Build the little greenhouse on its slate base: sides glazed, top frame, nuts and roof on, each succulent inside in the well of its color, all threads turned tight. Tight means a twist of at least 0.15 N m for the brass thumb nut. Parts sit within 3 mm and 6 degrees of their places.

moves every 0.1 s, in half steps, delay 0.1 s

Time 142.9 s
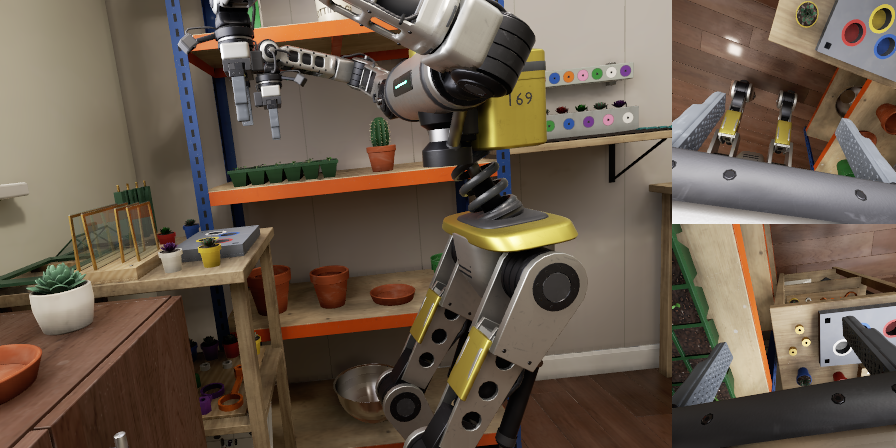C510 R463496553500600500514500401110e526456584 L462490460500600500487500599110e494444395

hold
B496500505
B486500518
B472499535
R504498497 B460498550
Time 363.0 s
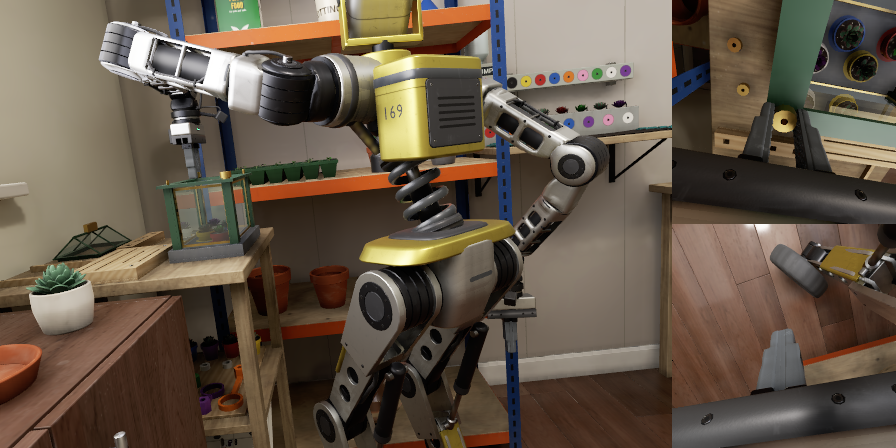C510 R593635497496599486400497506000e619524466 L413515528500600500489500401020e415454456

L500500498498600500500
L500502500498602500500e498506502
L500502498498602500500
L500502498498602500500
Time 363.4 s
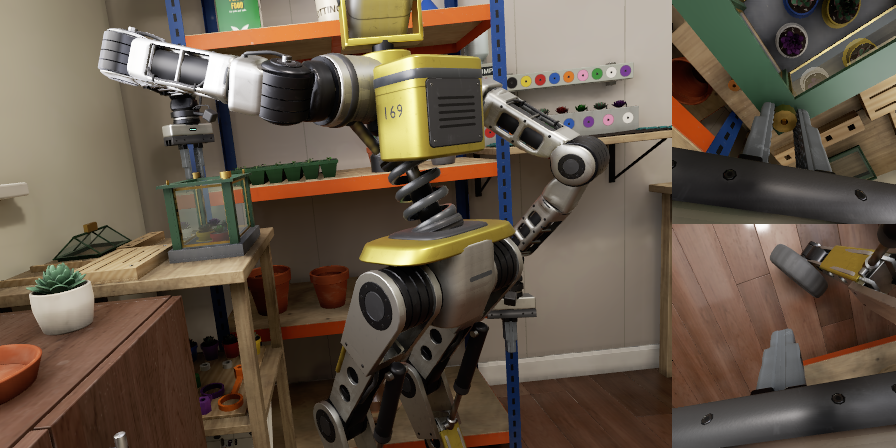C510 R593635497496599486400497506000e619524466 L413515528500600500430500429020e414457455

L500502498500602500500
L500502498500600500500
L500502498500600500500e498506500
L498502498500602500500
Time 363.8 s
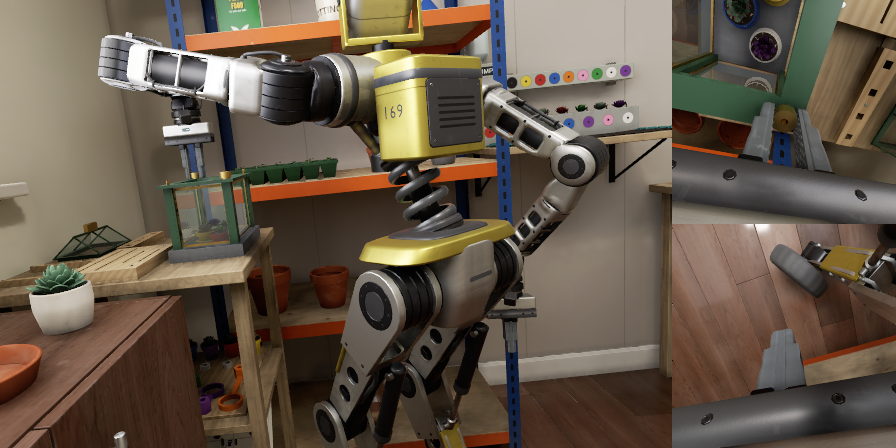C510 R593635497496599486400497506000e619524466 L413516528500600500400500506020e413459455

L498502498500602500500
L498502498500602500500
L498502498500602500500
L498502498500602500500e498506500
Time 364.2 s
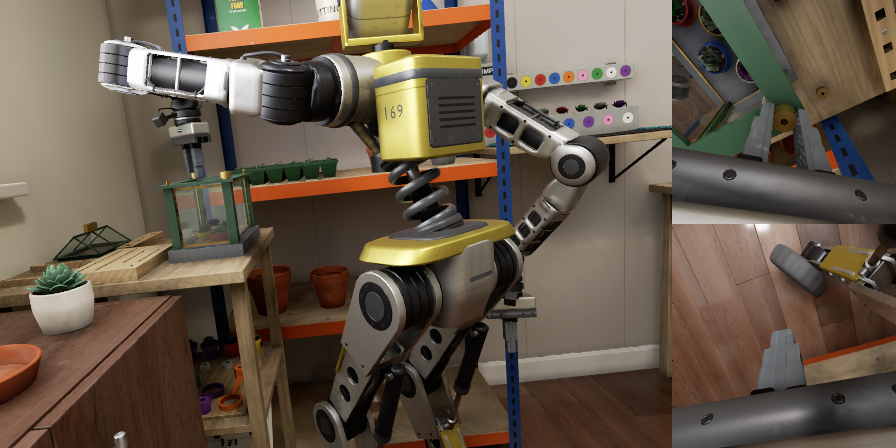C510 R593635497496599486400497506000e619524466 L413516528500600500432500573021e413461455

L498502498500596500500
L500502500500562500500
hold
hold
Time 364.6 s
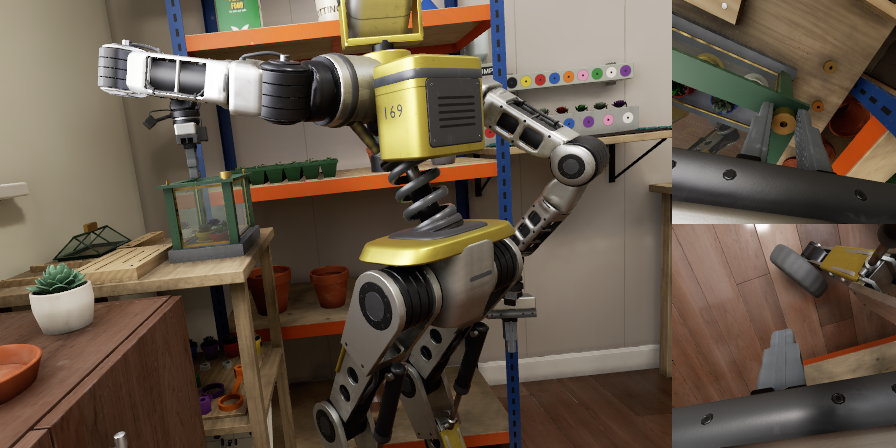C510 R593635497496599486400497506000e619524466 L413516527500600500479500598022e412463455

hold
L500502500500546500500
L500502500500584500500
L500502500500562500500
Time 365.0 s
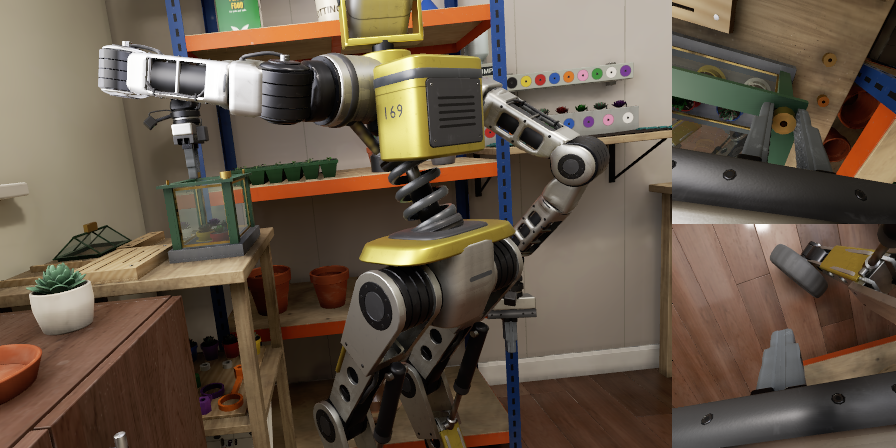C510 R593635497496599486400497506000e619524466 L413516528500600500494500600021e412463455

hold
L502502498500506500500
hold
hold
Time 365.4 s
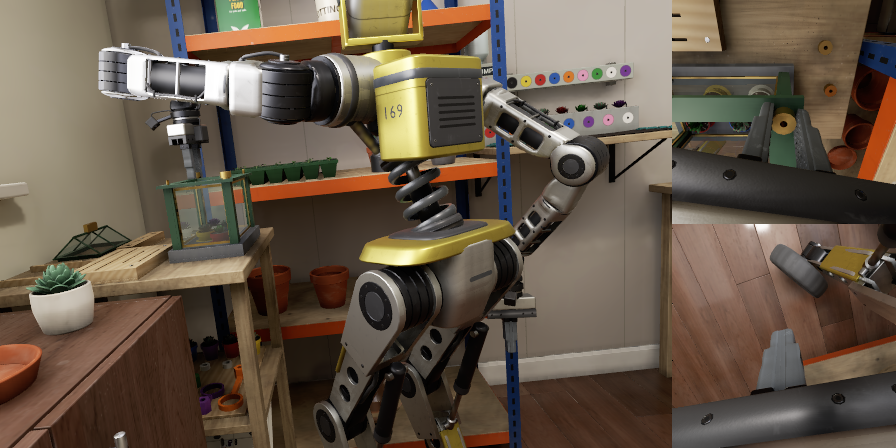C510 R593635497496599486400497506000e619524466 L413516528500600500521500598021e412464455

L500502498500500500511
hold
hold
hold
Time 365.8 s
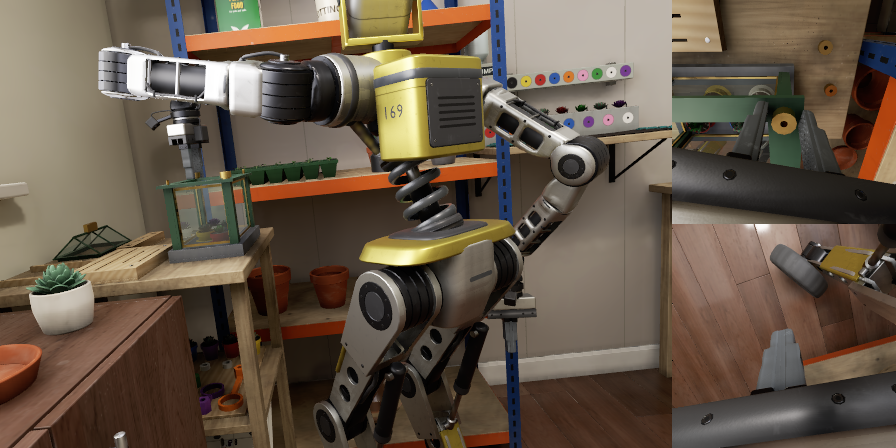C510 R593635497496599486400497506000e619524466 L413516528500600500521500598032e412464455

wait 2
L500502500500472500500e502492502
L500502500500442500500
L502502500500430500500
L502498500500436500500
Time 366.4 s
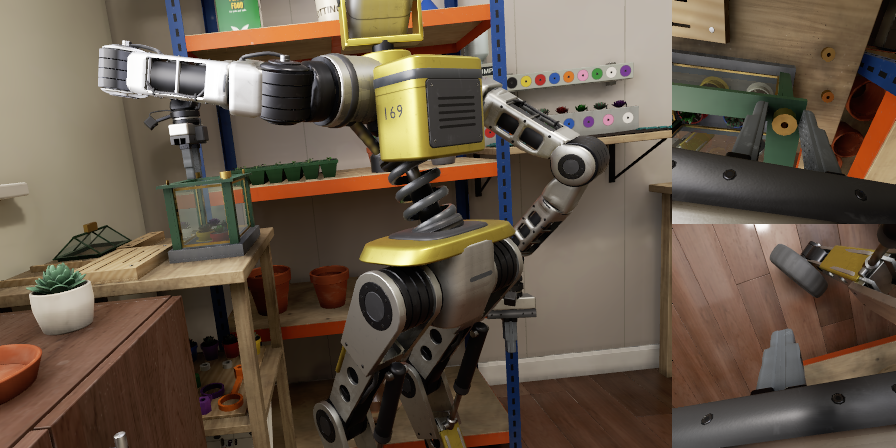C510 R593635497496599486400497506000e619524466 L413516527500600500501500600032e412463455

L502476502500460500500
L501450504500482500500
L502446508500486500500
L505458515500478500500
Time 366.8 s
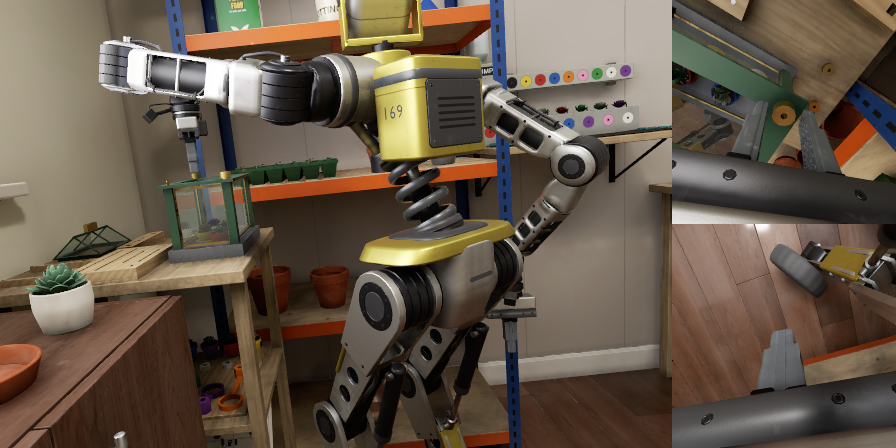C510 R593635497496599486400497506000e619524465 L413512527500600500470500595032e413461456

L508478521500470500500
L507494525500466500500e511488524
L507504525500466500500e510490522
L507504525502466500500
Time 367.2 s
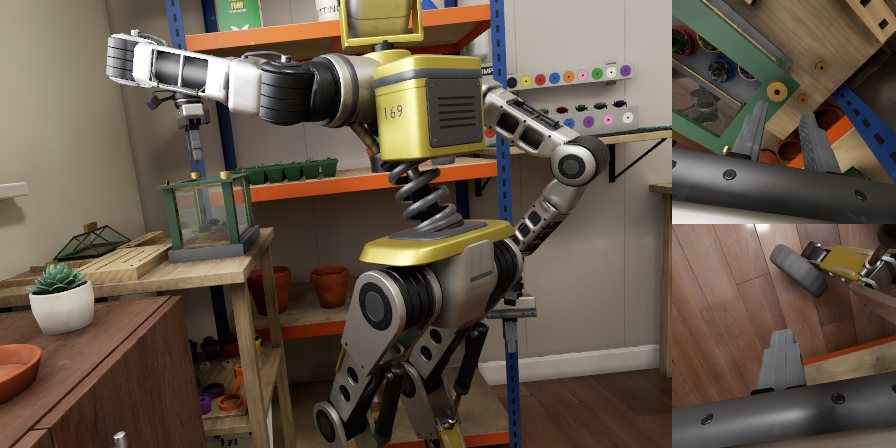C510 R593635497496599486400497506000e619524466 L414505532500600500450500587032e415457460

L509502525502464500500
L509502525500464500500
L509502525500464500500
L507502525500464500503
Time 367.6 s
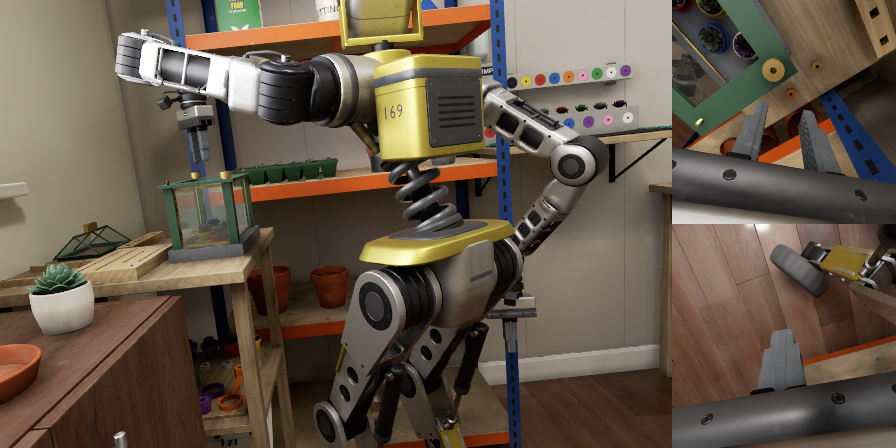C510 R593635497496599486400497506000e619524466 L416505537500600500429500570032e417456465

L507504525500466500500
L509510527500466500500
L509526525500464502500
L507544523500466502500
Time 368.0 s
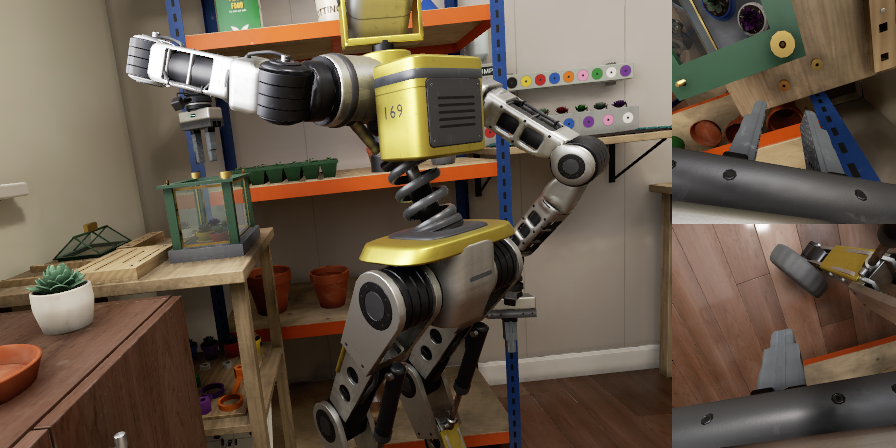C510 R593635497496599486400497506000e619524466 L418506542500600500415500552035e420456471

L506570519500472500500
L505590517500478500500
L505602515500480500500
L505602513500482500500e501540518
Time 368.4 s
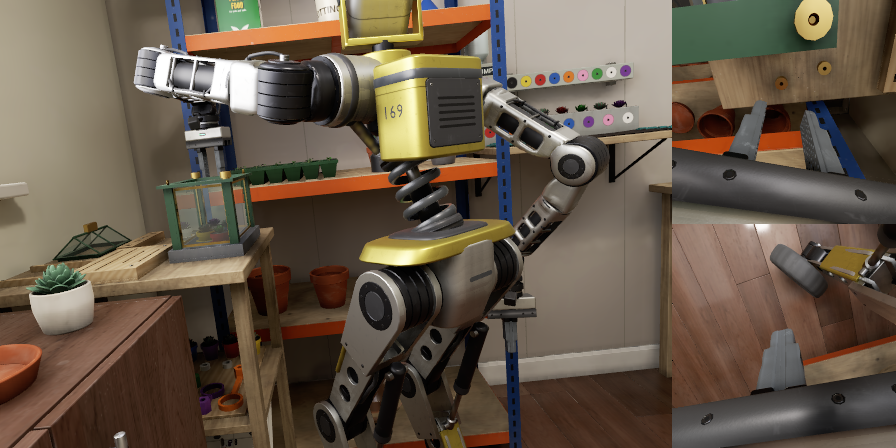C510 R593635497496599486400497506000e619524466 L419521547500600500404500529035e420462475

L502598512502484500500e503536518
L504590509502488500500e503538514
L501574506500492500500
L500556502
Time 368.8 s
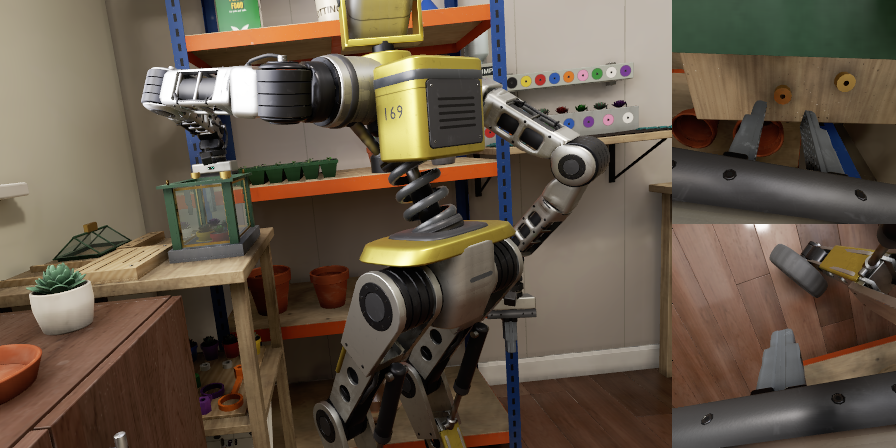C510 R593635497496599486400497506000e619524465 L420542550500600500401500517035e421471480

L500530500
hold
hold
hold
L500514500
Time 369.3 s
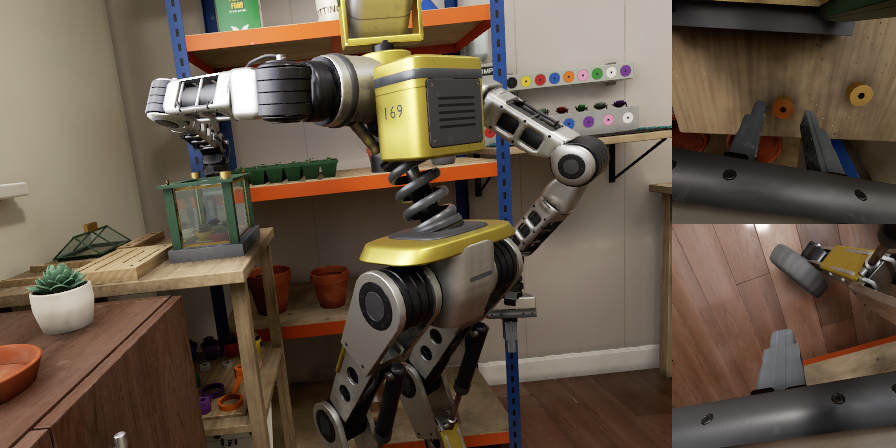C510 R593635497496599486400497506000e619524466 L420550550500600500401500515035e421475481

L500530500
L500536500
L500528500
L500516500
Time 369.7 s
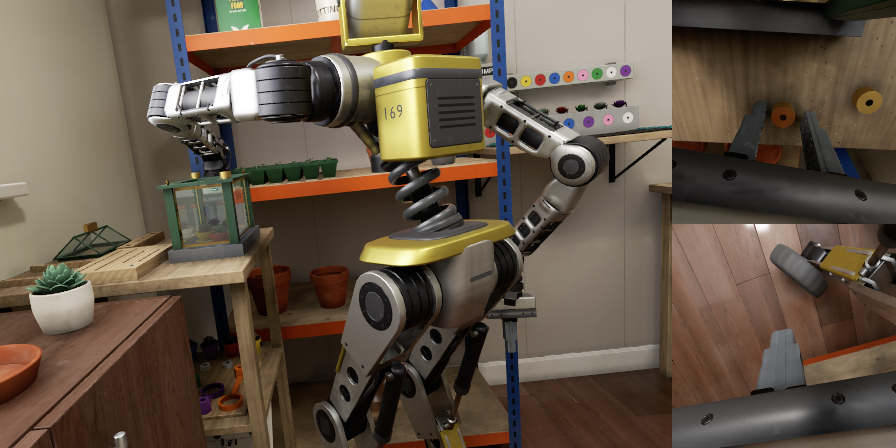C510 R593635497496599486400497506000e619524466 L420555550500600500401500515035e422478482

hold
L500504500500498500475
hold
hold
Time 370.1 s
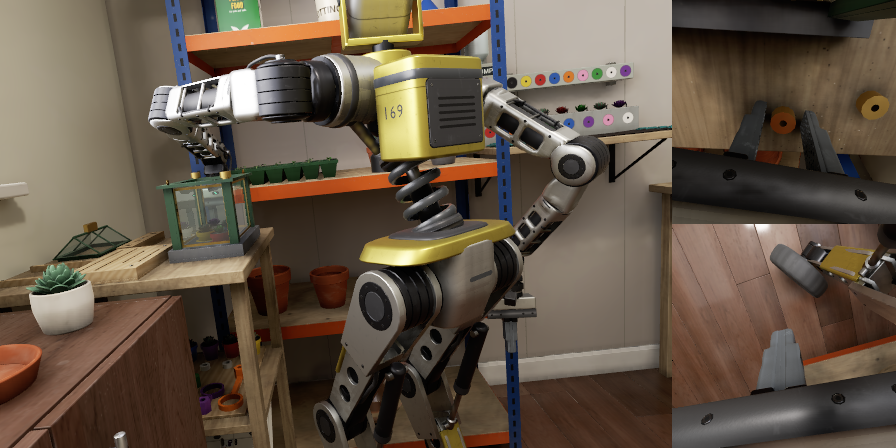C510 R593635497496599486400497506000e619524466 L420557550500600500401500515028e422479482

hold
hold
hold
L500478500
L502452500500498500500
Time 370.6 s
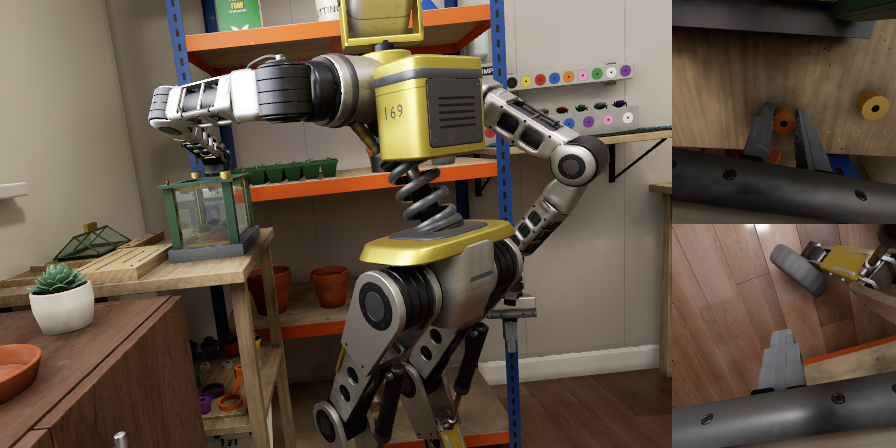C510 R593635497496599486400497506000e619524466 L420556550500600500401500515021e422479482

L506424497502494500500
L509410492500488500500
L510398490500482500500
L514394489500480500500
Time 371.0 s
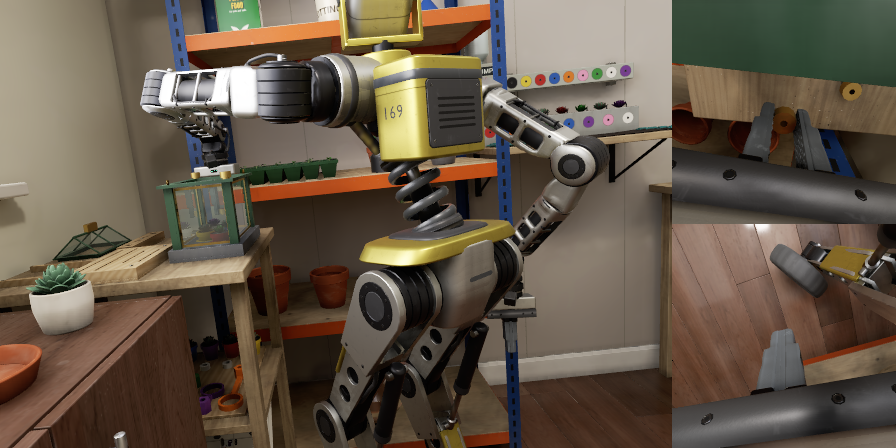C510 R593635497496599486400497506000e619524466 L422539549500600500400500508021e420471479

L514392489498478500500
L516396489498476498500
L520414486500472498500e509448484
L523436481500466500500e507456482
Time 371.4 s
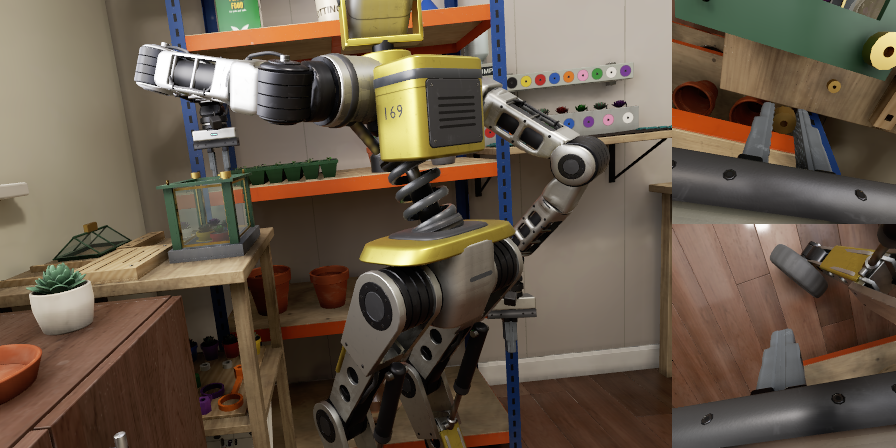C510 R593635497496599486400497506000e619524466 L425516547500600500400500490021e421460475

L523460481500462500500
L525478481500462500500
L525490481500462500500
L525496481500462500500
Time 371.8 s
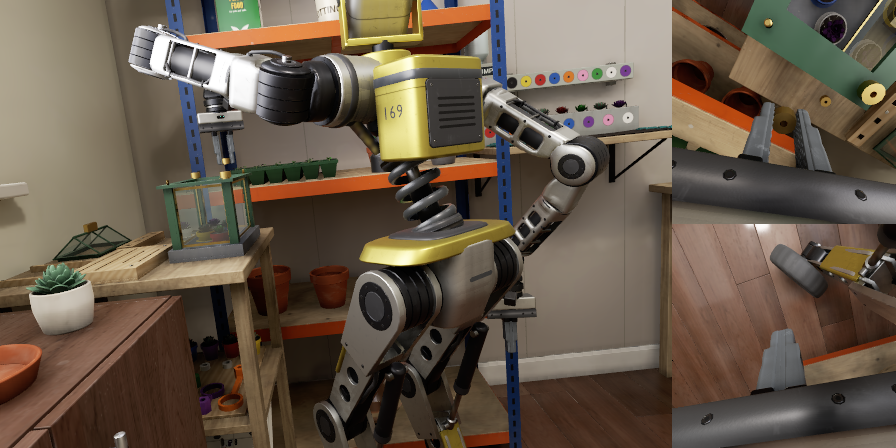C510 R593635497496599486400497506000e619524466 L430509542500600500407500463021e422453471

L525498481500462500500
L525500481498462498500
L525498481498462498500
L525498481500462500500
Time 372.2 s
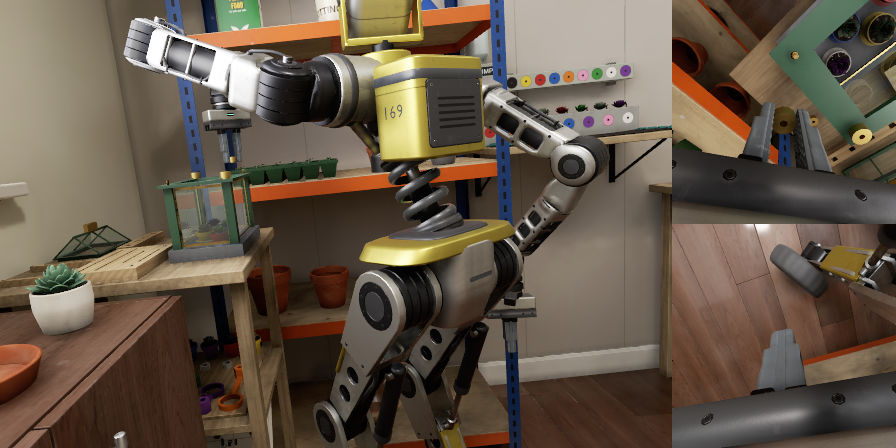C510 R593635497496599486400497506000e619524466 L436508538500600500421500438021e421450468

L525494481500464500500
L525488481500464500500
L525482481500462500500
L523482481500462500500
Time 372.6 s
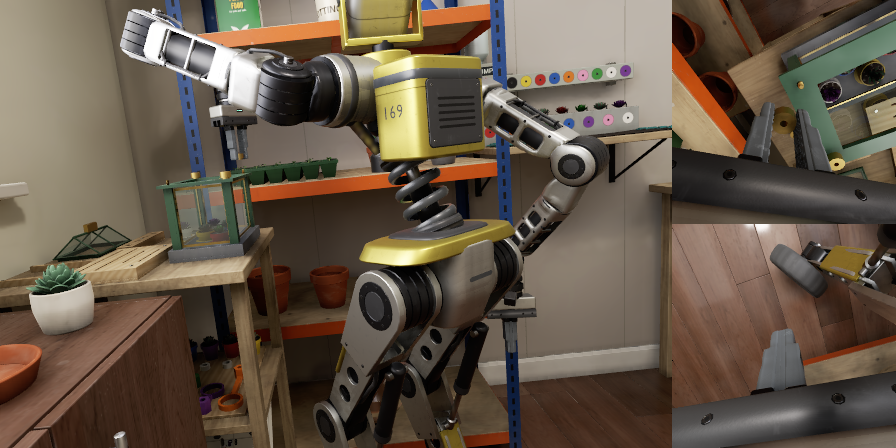C510 R593635497496599486400497506000e619524466 L441507534500600500439500421021e422447465

L519496484500468500500e506482489
L516514487500476500500
L509530492500488498500
L502536498500490498500
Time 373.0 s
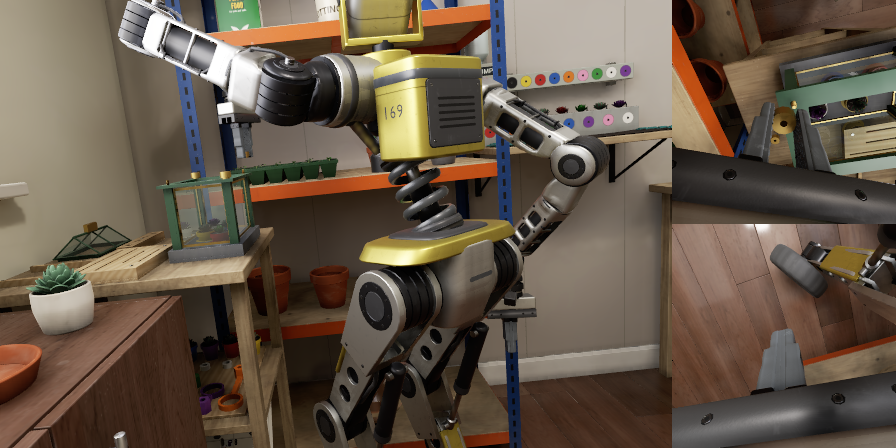C510 R593635497496599486400497506000e619524466 L445506531500600500460500409021e423444463

L500526500500466500500
L500510500500436500500
L500500502500420500500
L500498500500418500500
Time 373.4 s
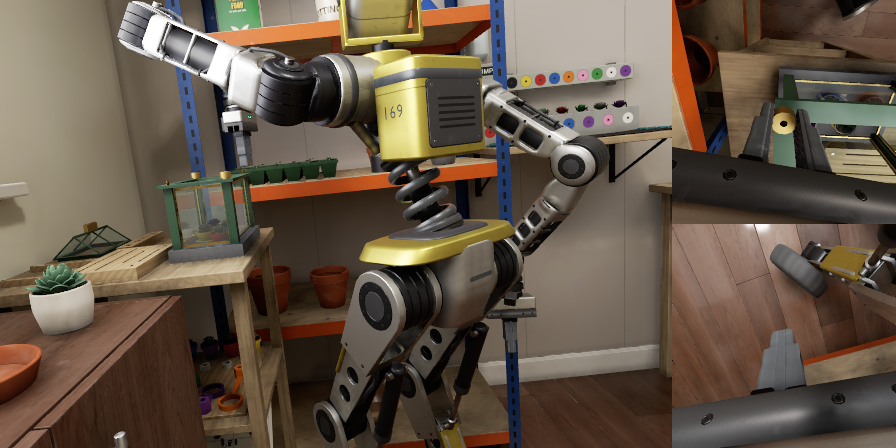C510 R593635497496599486400497506000e619524466 L445511531500600500493500400021e422445463

L500498500500418500500e516476501
L500500500498418500500
L500500502500416500500
L500500500500422500500
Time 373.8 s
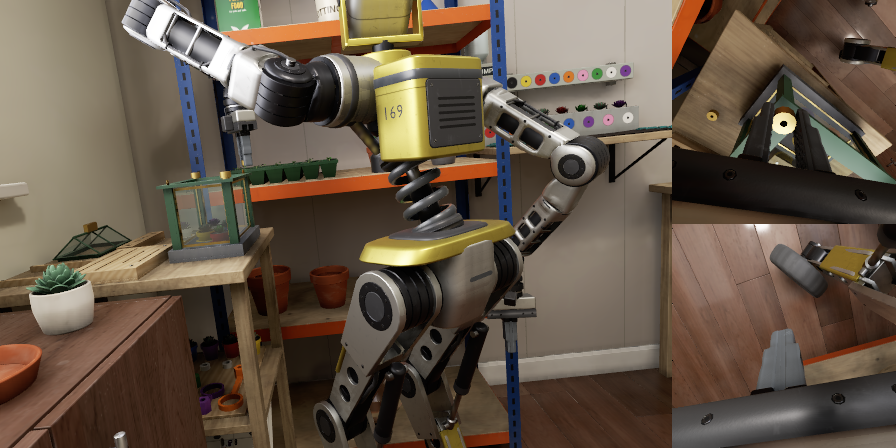C510 R593635497496599486400497506000e619524466 L445511531500600500552500415021e425440463

L500500498500452500500
hold
L500500500
hold
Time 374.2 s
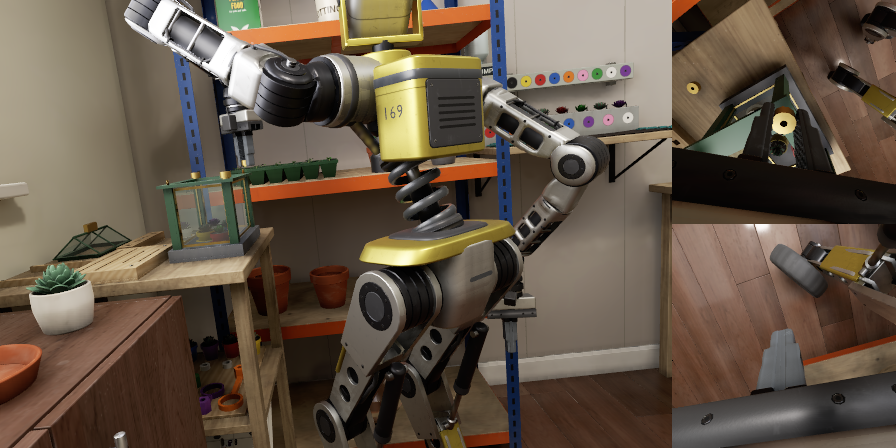C510 R593635497496599486400497506000e619524466 L445511531500600500575500434021e427438463

L500500498500500500500
L492502491
L485506485
L488510488
L495512497
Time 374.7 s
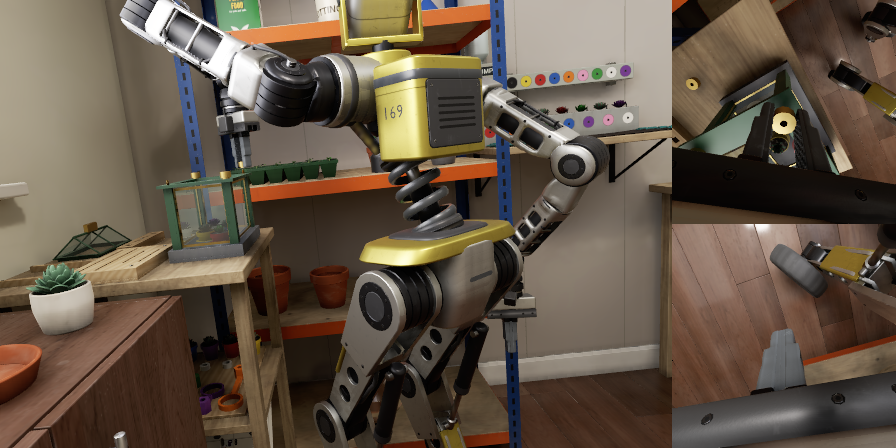C510 R593635497496599486400497506000e619524466 L443512528500600500575500434021e426438461

L500512500
L500512500
hold
L500502500
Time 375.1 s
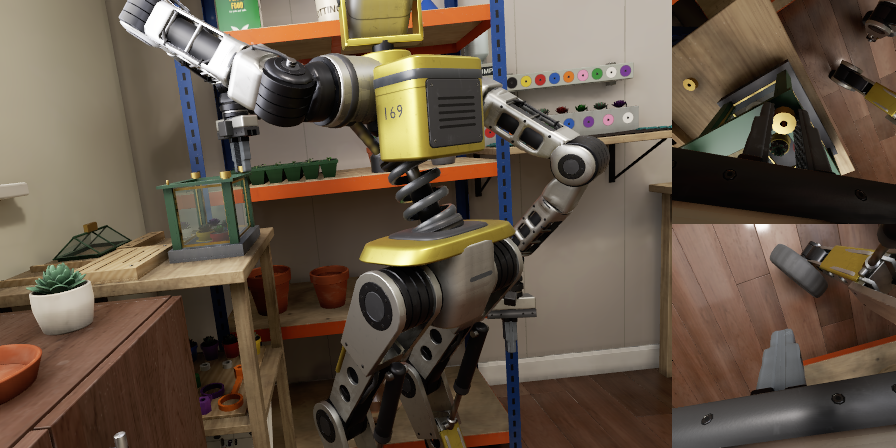C510 R593635497496599486400497506000e619524466 L443515528500600500575500434021e425439461

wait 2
L500502500500544500504
L500502500500590500500
L500502500500606500500
L498502500500606500500
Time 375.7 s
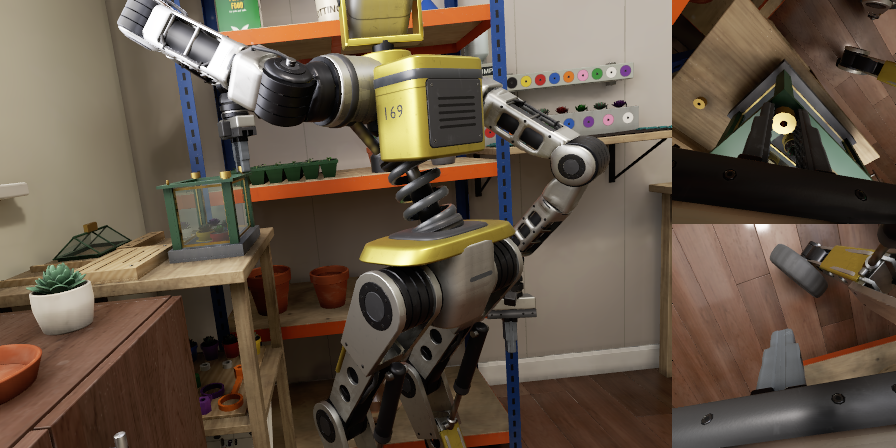C510 R593635497496599486400497506000e619524466 L443515528500600500550500413021e423442461

L498502500500608500500e488520500
L498502500500608500500
L498502502500608500500
L498502502500608500500
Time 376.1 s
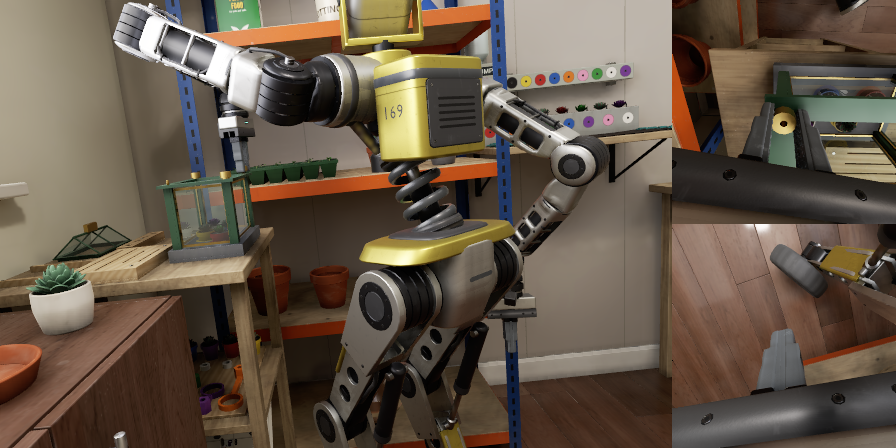C510 R593635497496599486400497506000e619524466 L443515528500600500472500404021e420446461

L500502502502606500500e492516500
L500502502502606500500
L500502502500608500500
L500502502500608500500
